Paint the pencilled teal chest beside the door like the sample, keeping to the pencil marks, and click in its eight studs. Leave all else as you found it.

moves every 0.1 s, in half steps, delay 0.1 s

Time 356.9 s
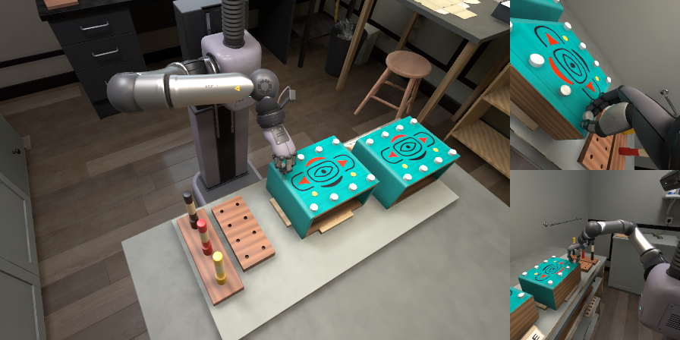C554 R524638359500600500550500413016t513525605i520553606m505553605r492535548e437601376

Rt500497500i500502500
R501492502i500502500
R501476502
R501462502t500499500r500500501
R504454502t500501500i500499500r500499504
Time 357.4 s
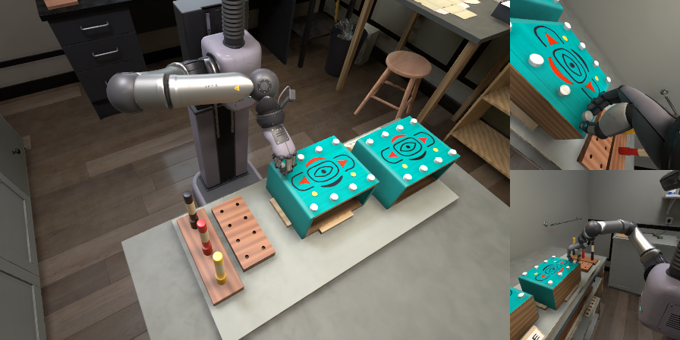C554 R524637359499600500550501413021t513522605i520556605m505555605r492535548e437600377

R504458502t500502500r500499505
Rr500499504
R501486502i500499500r500499503
Re501504497
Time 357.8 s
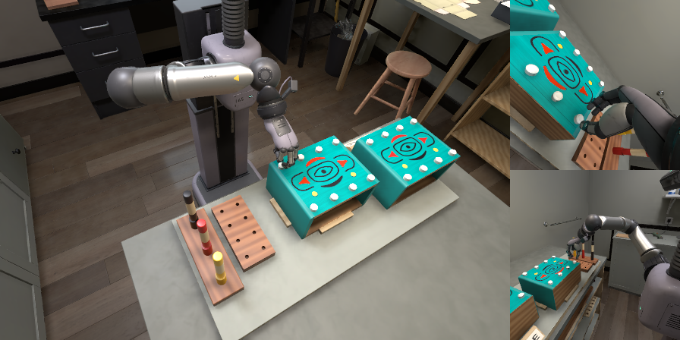C554 R524630359500600500550500413020t513523605i520555605m505555605r492534553e437598378

Rr500500502
hold
hold
hold
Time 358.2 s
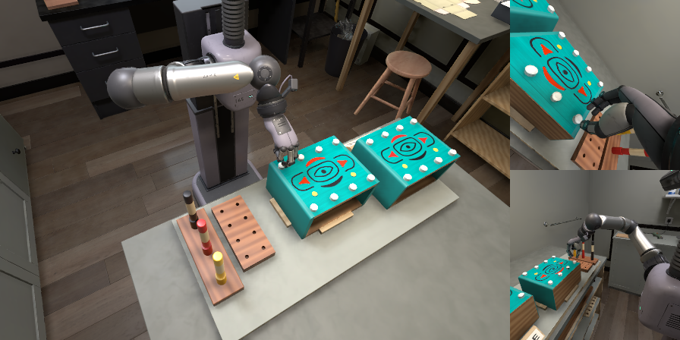C554 R524630359499600500550500413019t513523605i520555605m505555605r492534556e437598377

Rt503502500i500504500
Rt523512497i502521500m501511503r500499505
Rt539528487i502542494m500532504r499505526
Rt538541473i502553482m499557493r496539544
Rt517548464i500540480m498556482r495583524
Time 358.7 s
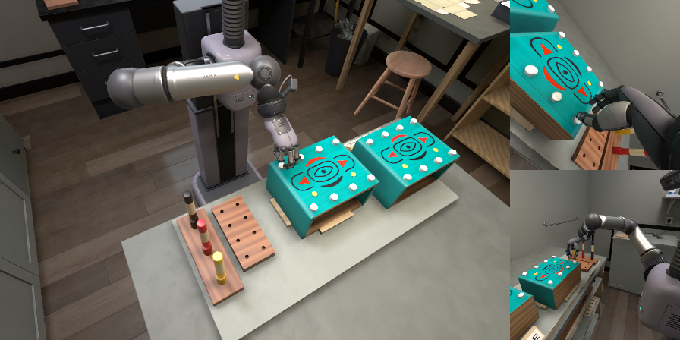C554 R524630359499600500550500413026t536534602i522576606m506568609r491532565e437598377

Rt497539468i500521485r495577503
Ri500509492m499515488
Rt494509493i499501500m500504496
Rt498495504i494482514m499482511r499498501
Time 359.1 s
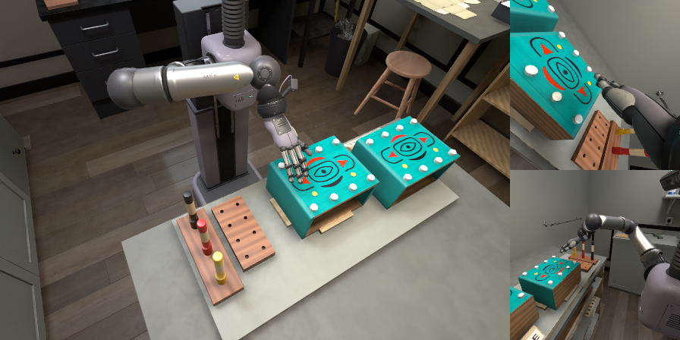C554 R524630359499600500550500413024t552583564i522616586m504623592r486614590e437598377

Rt495482510i491454523m499442513r501459513
Rt485470511i494435517m501420485r504425495
Rt475463502i498443505m502436461r506430468
Rt475469495m503471464r506461456
